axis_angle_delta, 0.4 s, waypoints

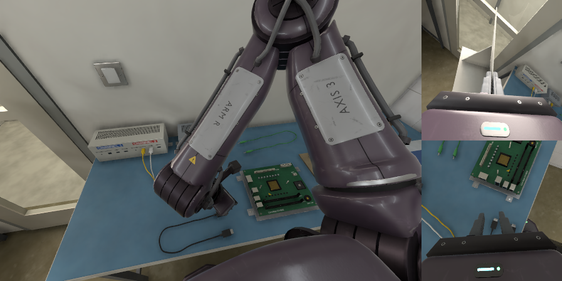R 310 -173 107, 11 -49 -87, -97 -23 1, 33. L 438 571 378, 77 -3 -63, 25 -91 34, 3. Base. Head -25 46. Camera 127 -30 598, 63 -30 -72, -42 -91 0

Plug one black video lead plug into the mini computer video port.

right position: -6.1 5.7 -2.5; rotation: -0.22 -0.03 -0.97 20.0
left position: 0.0 0.0 0.1; rotation: -0.44 -0.87 -0.21 0.3; gripper: 0.0
base: 0.0 0.0 0.0
